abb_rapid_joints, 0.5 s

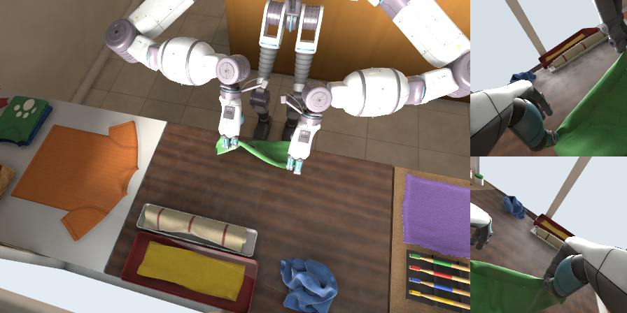R joints 90 44 -73 129 36 -92 76, 625 -74 918, 0 -1 -100, 100 0 0, 0, tips 20 49 153, 26 64 154, 6 62 153. L joints 89 54 -82 129 31 -79 80, 615 140 847, 1 -2 -100, -100 -2 -1, 36, tips 22 -30 153, 30 -86 155, 6 -86 155. Torso joints 436. Base. Camera 1101 118 1812, -42 -17 -89, -26 96 -7
T_ROB_R: MoveAbsJ [90.0,44.0,-73.4,129.1,36.1,-92.3,76.5], vmax, fine, tool0;
T_ROB_R: g_MoveTo 0.0;
T_ROB_R: Set_thumb [19.9,48.6,152.7];
T_ROB_R: Set_index [25.6,63.9,154.3];
T_ROB_R: Set_middle [6.2,62.1,153.0];
T_ROB_L: MoveAbsJ [88.7,54.2,-82.0,129.3,31.0,-79.3,79.7], vmax, fine, tool0;
T_ROB_L: g_MoveTo 35.8;
T_ROB_L: Set_thumb [21.7,-29.6,153.5];
T_ROB_L: Set_index [29.8,-85.8,155.1];
T_ROB_L: Set_middle [5.8,-85.7,154.6];
Set_torso [435.7];
Set_base [0.0,0.0,0.0];

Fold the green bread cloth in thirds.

T_ROB_R: MoveAbsJ [94.9,40.3,-71.4,128.2,38.5,-96.1,76.7], vmax, fine, tool0;
T_ROB_R: Set_thumb [24.5,76.7,141.1];
T_ROB_R: Set_index [29.0,43.9,145.5];
T_ROB_R: Set_middle [6.7,56.4,150.3];
T_ROB_L: MoveAbsJ [89.5,60.7,-78.1,130.2,35.3,-72.8,78.7], vmax, fine, tool0;
T_ROB_L: g_MoveTo 36.1;
T_ROB_L: Set_index [29.8,-85.9,155.1];
T_ROB_L: Set_middle [5.7,-85.9,154.7];
Set_torso [434.7];
Set_base [-0.1,0.1,0.0];
